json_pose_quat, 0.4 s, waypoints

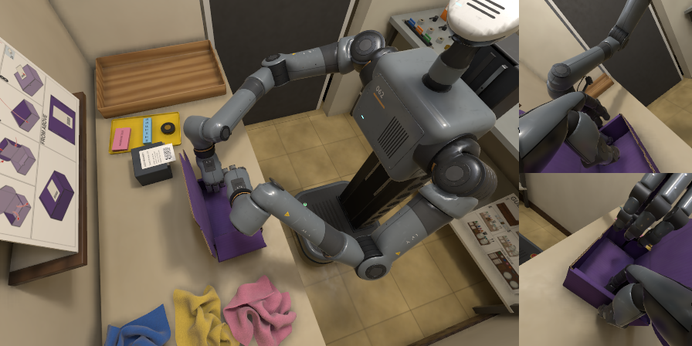R 605 -98 36, 0 -18 -98, 0 98 -18, 4, tips 16 39 122, 25 59 124, 6 61 123, -14 61 121. L 545 -3 137, 0 -27 -96, 0 96 -27, 49, tips 17 -14 124, 27 -79 125, 6 -80 125, -15 -79 121. Base. Camera 617 345 857, -17 -46 -87, -96 29 4
{"right": {"position": [0.605, -0.098, 0.036], "rotation": [0.002, 0.000, -0.996, 0.089], "gripper": 0.004, "thumb": [0.016, 0.039, 0.122], "index": [0.025, 0.059, 0.124], "middle": [0.006, 0.061, 0.123], "ring": [-0.014, 0.061, 0.121]}, "left": {"position": [0.545, -0.003, 0.137], "rotation": [0.000, -0.001, 0.991, -0.137], "gripper": 0.049, "thumb": [0.017, -0.014, 0.124], "index": [0.027, -0.079, 0.125], "middle": [0.006, -0.080, 0.125], "ring": [-0.015, -0.079, 0.121]}, "base": [0.000, 0.000, 0.000]}

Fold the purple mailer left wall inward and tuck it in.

{"right": {"position": [0.605, -0.097, 0.035], "rotation": [0.001, 0.002, -0.996, 0.088], "gripper": 0.000, "thumb": [0.021, 0.067, 0.109], "index": [0.024, 0.044, 0.118], "middle": [0.006, 0.055, 0.121], "ring": [-0.014, 0.056, 0.119]}, "left": {"position": [0.571, 0.083, 0.147], "rotation": [0.000, -0.001, 0.978, -0.211], "gripper": 0.073, "thumb": [0.016, -0.003, 0.124], "index": [0.028, -0.091, 0.125], "middle": [0.006, -0.091, 0.125], "ring": [-0.017, -0.091, 0.121]}, "base": [0.000, 0.000, 0.001]}
